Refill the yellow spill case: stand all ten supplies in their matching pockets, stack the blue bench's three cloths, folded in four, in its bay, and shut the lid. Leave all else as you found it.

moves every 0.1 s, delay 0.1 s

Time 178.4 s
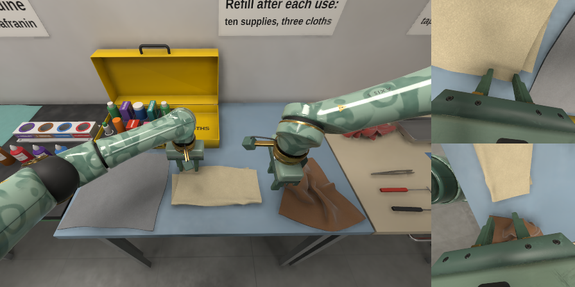C549 R537614317500600509498491600038e598522297 L476641342500600500400500498044e421578294 E500549

hold
hold
hold
L500501499500500500494
hold
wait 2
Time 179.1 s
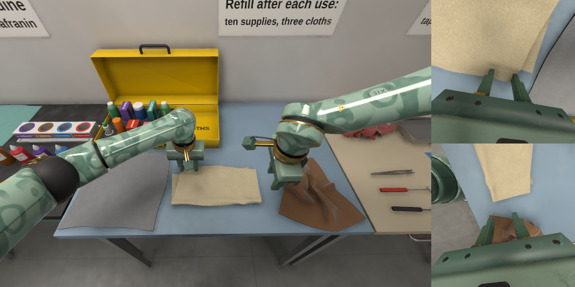C549 R537614317500600509498491600038e598522297 L476641341500600500400500498038e421578294 E500549

L499502500500500500494
hold
hold
hold
L499501500500499500494
hold
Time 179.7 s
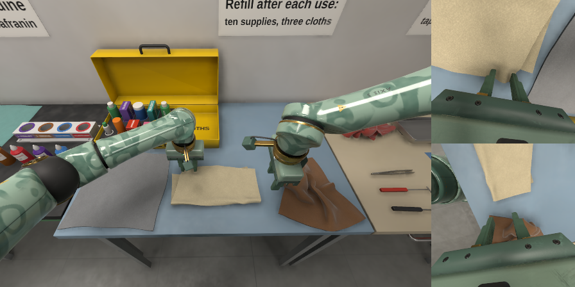C549 R537614317500600509498491600038e598522297 L476641342500600500400500498026e421578294 E500549

hold
hold
L500501499500500501494
hold
hold
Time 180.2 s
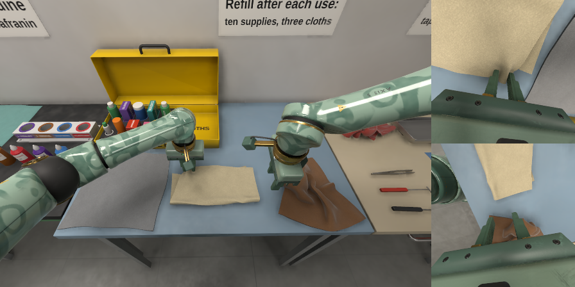C549 R537614317500600509498491600038e598522297 L476641342500600500400500497020e421578294 E500549

hold
L499502499500500500494
hold
hold
hold
L499501500500501500495
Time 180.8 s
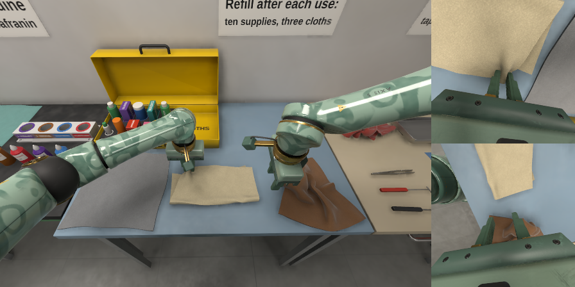C549 R537614317500600509498491600038e598522297 L476641342500600500400500497014e421578294 E500549

hold
hold
hold
L499502499500499500494
L499502499500499500494
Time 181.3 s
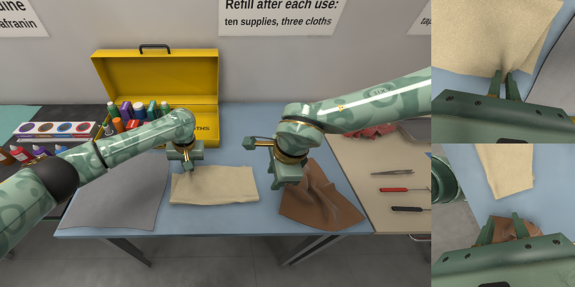C549 R537614317500600509498491600038e598522297 L476641342500600501400501498009e421578294 E500549

L499501499500500501495
L499501499499500501495
L500502500499500500495
hold
hold
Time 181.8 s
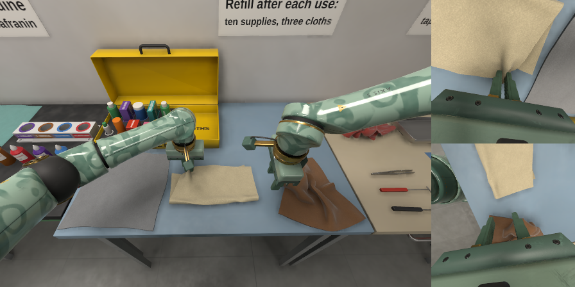C549 R537614317500600509498491600038e598522297 L476641342500600500400500497008e421578294 E500549

hold
L499501499
hold
hold
L499497497
L499492495500498500500
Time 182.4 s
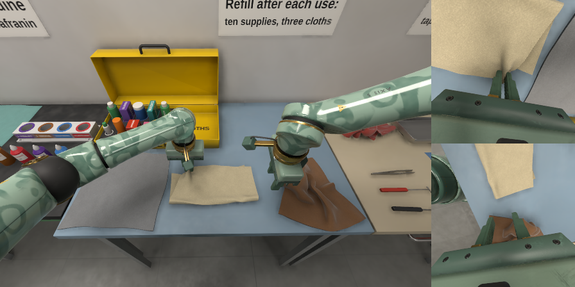C549 R537614317500600509498491600038e598522297 L476640341500600500400500497008e421578294 E500549

L499489493500497500500
L499487492500497500500
L499486491500497500500
L499487491500497500500
L498488490500497500500
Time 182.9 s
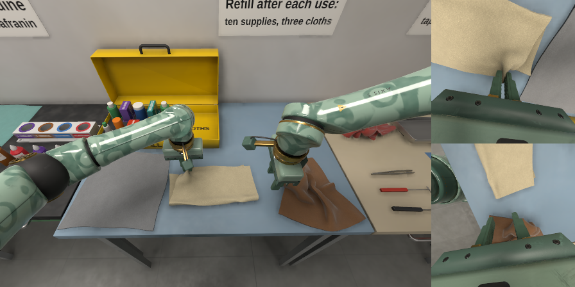C549 R537614317500600509498491600038e598522297 L475634337500600501400500492008e416575294 E500549

L499489488499496500500
L499490488499496500500
L499490488500496500500
L498491489500497500500
L498493490499498500500
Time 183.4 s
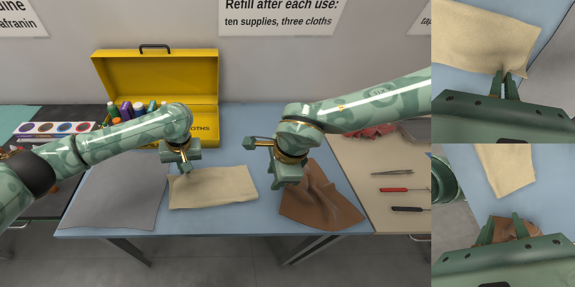C549 R537614317500600509498491600038e598522297 L475628331500600501401500485008e412573294 E500549

L499496494499498500500
L500498498500499500500
hold
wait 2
L499504502
L497507504
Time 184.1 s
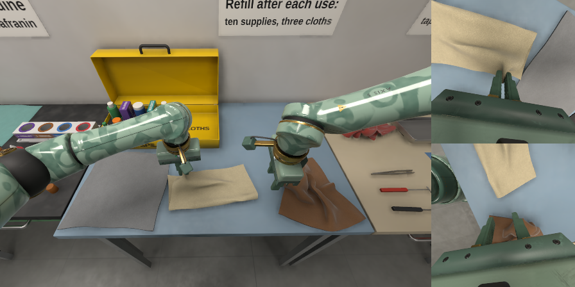C549 R537614317500600509498491600038e598522297 L474628330500600500401500484008e411572294 E500549

L496509505500499500500
L495510505
L496511504500499500500
L497511504
L497511504
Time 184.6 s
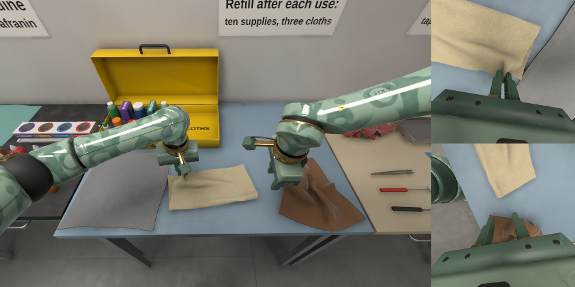C549 R537614317500600509498491600038e598522297 L472633333500600500402500482008e412575293 E500549

L497511503
L497510502
L498509502
hold
hold
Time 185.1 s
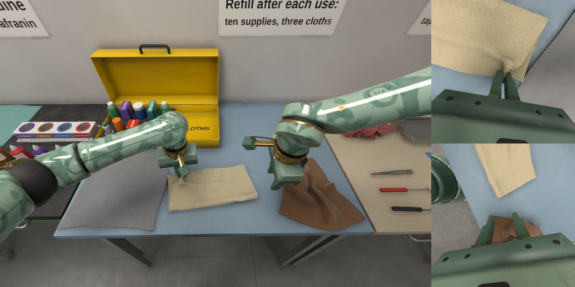C549 R537614317500600509498491600038e598522297 L471639334500600500402500482008e413577292 E500549

L500500499
hold
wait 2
L496499499500500500516
L492499498500500500538
L489499498
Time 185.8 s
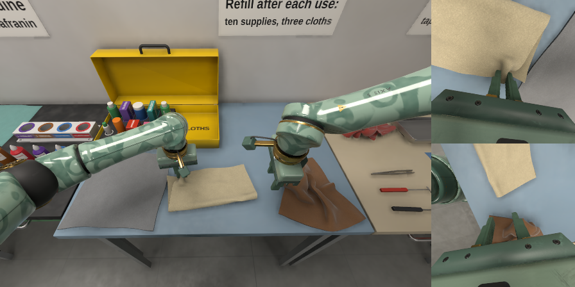C549 R537614317500600509498491600038e598522297 L470639334500600500402500482038e411577291 E500549

L489498498500500500508
L492495498
L494490497
L492479496
L488469494e484487499
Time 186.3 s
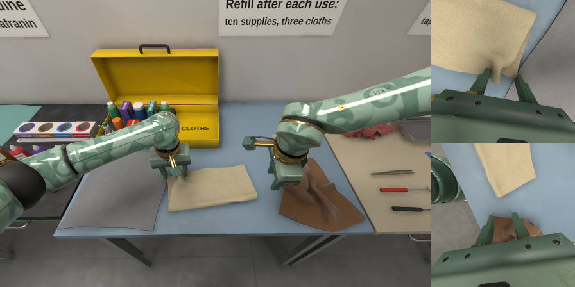C549 R537614317500600509498491600038e598522297 L464634333500600500402500482054e406575290 E500549

L482462491500503500500
L476462488500507500500
L472468488500510500500
L473478489499511500500
L483488494499508500500
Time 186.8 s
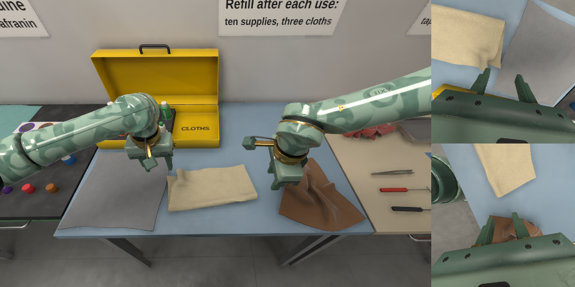C549 R537614317500600509498491600038e598522297 L454618328500600501400500493054e393566286 E500549

L494496498
hold
hold
R497500500500497500503
R494500500500494500500
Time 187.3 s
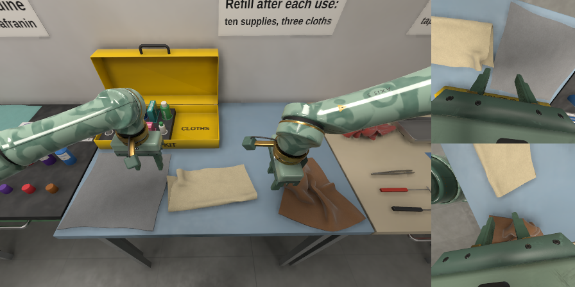C549 R537614317500600509497491600038e598522297 L451616327500600500400500498054e391565285 E500549

R492501501500491499500
R490502502500488499500
R488502503499486500500
R486502503499484500504
R485502502499483499500
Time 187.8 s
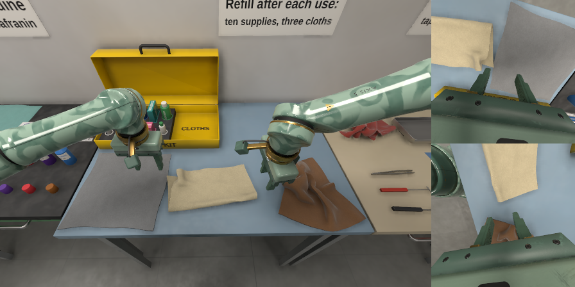C549 R532615318499600508477492597045e592522300 L451616327500600500400500498054e392565285 E500549

R485502502499483499500
R485502503500483500500
R485503503500483500503
R485503503499483500500
R485502503499483499500
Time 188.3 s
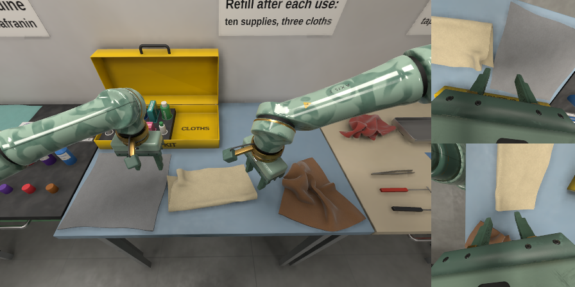C549 R524616320498600506448494585048e584523304 L451616327500600500400500498054e391565285 E500549

R485502503499483499500
R485502502499483500503
R485502502499483500500
R485502503500483500500e483500504
R485502503500483500500e482500504
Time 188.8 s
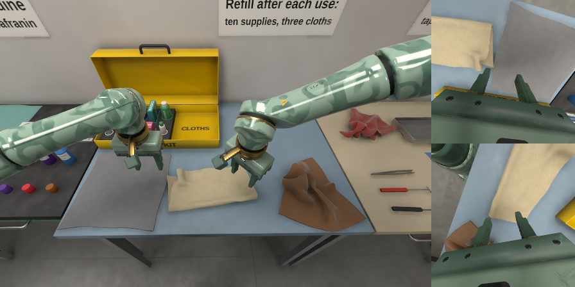C549 R516618321498600504424496565051e576524306 L451616327500600500400500498054e392565285 E500549

R485502503499484499503
R486503503499484499500
R485502503499483500500
R485502502499483500500
R485502503500483500504
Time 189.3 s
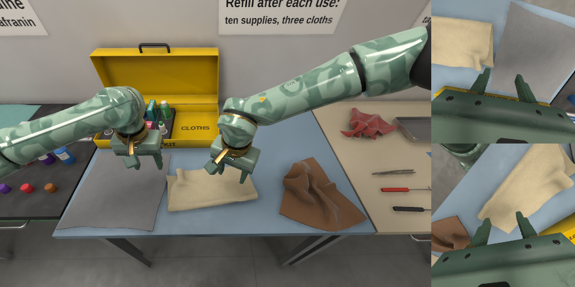C549 R508618323498600502408498538054e567524307 L451615327500600500400500498054e391564285 E500549

R485503503500483499500
R486503503499483499500
R486503502499483500500
R486506502499483500500
R487514503500485500500
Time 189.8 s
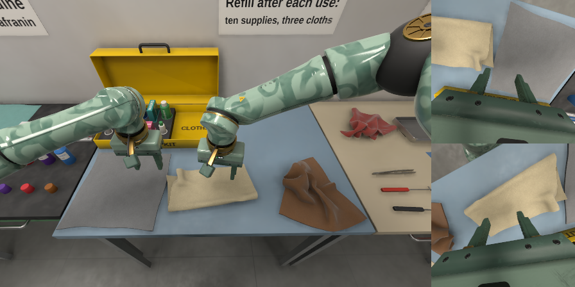C549 R500620324499600500400499508058e559527308 L451615327500600500400500498054e391564285 E500549

R489522503500487500500
R491526502500489500500
R493526502501491500500
R495522501501493500500
R496517501500494500500
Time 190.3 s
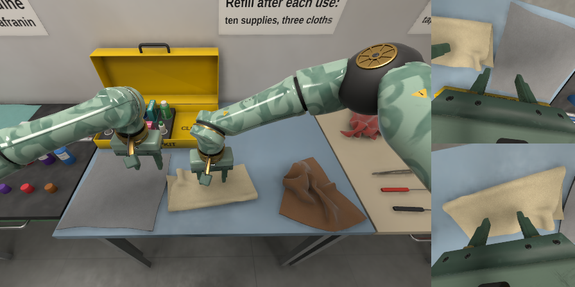C549 R495632326500600500401500486058e552537308 L451615327500600500400500498054e391564285 E500549

R498509501
R499503500
hold
hold
hold
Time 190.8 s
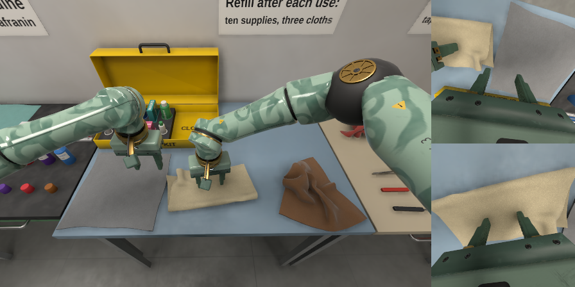C549 R494636326500600500402500482058e551539308 L451615327500600500400500498054e391564285 E500549

hold
R500502500
R500505499
R500506499
R500506500
R500506500
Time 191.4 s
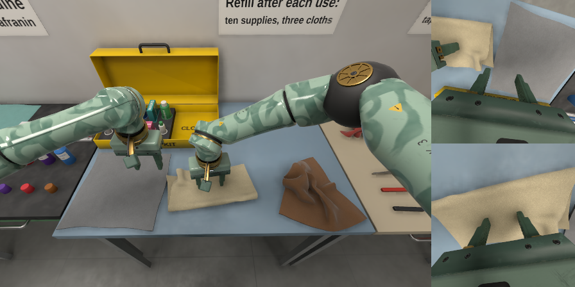C549 R494638326500600499402500482058e550541308 L451615327500600500400500498054e391564285 E500549

R500506500
hold
hold
hold
R501504500500500500495
hold
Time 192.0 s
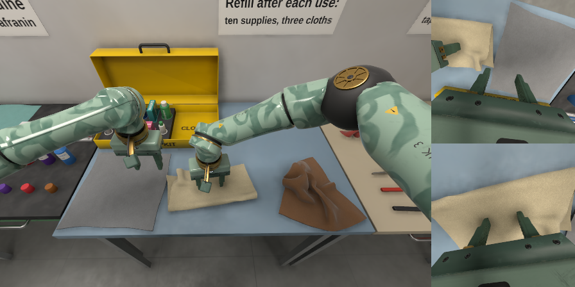C549 R494639326500600500402500482054e550541308 L451615327500600500400500498054e391565286 E500549

hold
hold
R501504500500500500494
hold
R501504499500500500493
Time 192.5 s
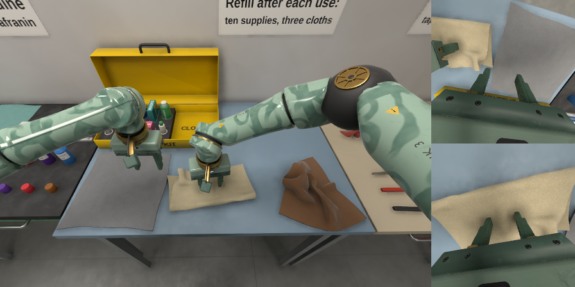C549 R494639326500600500402500482048e551541308 L451615327500600500400500498054e391565286 E500549

hold
R501504499500500500494
hold
R501504499500500499494
hold
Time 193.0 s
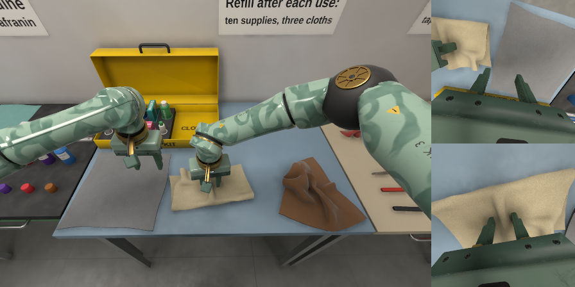C549 R494639326500600500402500482030e550541308 L451615327500600500400500498054e391564285 E500549

R501504500500500500493
hold
R501504499500500500493
hold
R501504500500500499492
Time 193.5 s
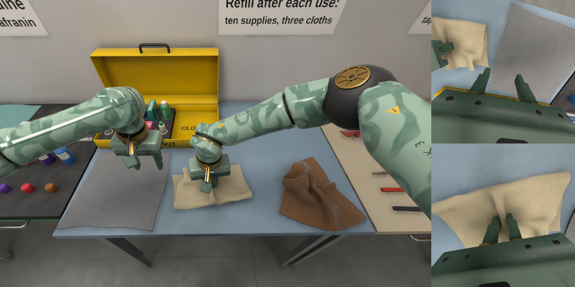C549 R494639326499600500402499482019e551541308 L451615327500600500400500498054e391564285 E500549

hold
R501504500500500500493
hold
R502505500500500500495 L500500500
R502505500500500500495
R502505500500500499495
